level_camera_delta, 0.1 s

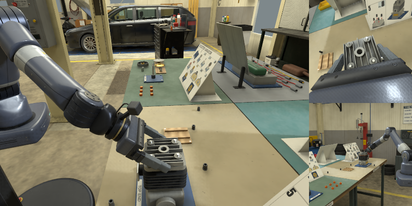R 12 337 377, 80 60 2, 4 -1 -100, 100. Base. Camera 505, -1 46 89, 100 3 0

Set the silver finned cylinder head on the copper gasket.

R499505500500500500486
